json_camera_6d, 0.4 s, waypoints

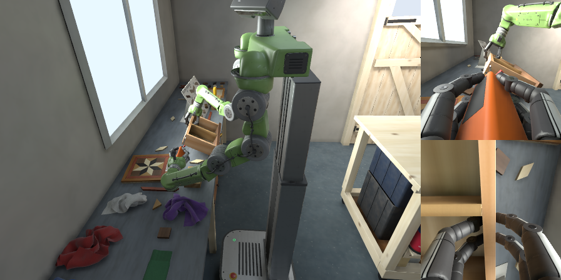R -139 -108 1695, -36 78 51, -93 -35 -12, 7, tips 18 -11 146, 18 11 146, -18 11 146, -18 -12 145. L -164 64 1379, 10 -53 84, 99 1 -11, 15, tips 20 15 144, 18 -17 145, -18 -19 145, -18 18 145. Base. Camera 1729, -5 -86 -51
{"right": {"position": [-0.139, -0.108, 1.695], "rotation": [-0.081, 0.515, -0.853, -0.928, -0.351, -0.124], "gripper": 0.007, "thumb": [0.018, -0.011, 0.146], "index": [0.018, 0.011, 0.146], "middle": [-0.018, 0.011, 0.146], "ring": [-0.018, -0.012, 0.145]}, "left": {"position": [-0.164, 0.064, 1.379], "rotation": [-0.046, -0.849, -0.526, 0.994, 0.011, -0.105], "gripper": 0.015, "thumb": [0.020, 0.015, 0.144], "index": [0.018, -0.017, 0.145], "middle": [-0.018, -0.019, 0.145], "ring": [-0.018, 0.018, 0.145]}, "base": [0.000, 0.000, 0.000]}

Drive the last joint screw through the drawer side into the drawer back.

{"right": {"position": [-0.139, -0.109, 1.694], "rotation": [-0.078, 0.516, -0.853, -0.932, -0.342, -0.122], "gripper": 0.000, "thumb": [0.018, 0.023, 0.121], "index": [0.019, -0.037, 0.105], "middle": [-0.017, -0.037, 0.106], "ring": [-0.017, 0.035, 0.107]}, "left": {"position": [-0.164, 0.062, 1.381], "rotation": [-0.046, -0.850, -0.524, 0.994, 0.012, -0.106], "gripper": 0.002, "thumb": [0.019, -0.015, 0.126], "index": [0.016, 0.028, 0.112], "middle": [-0.020, 0.028, 0.111], "ring": [-0.018, -0.028, 0.111]}, "base": [-0.001, 0.000, 0.000]}
